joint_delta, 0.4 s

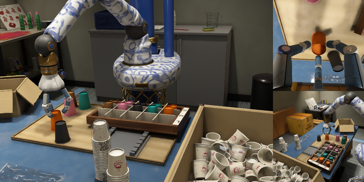R joints 22 48 -9 81 8 52 -84, 550 -250 84, 0 0 -100, 63 78 0, 44, tips 0 -30 146, 26 15 146, -26 15 147. Torso joints 501. Base. Camera 1575 227 546, -93 -15 -34, -14 99 -4

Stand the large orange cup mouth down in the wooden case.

R500505501502500492500488t500506500i494496500m506497500 B500500500
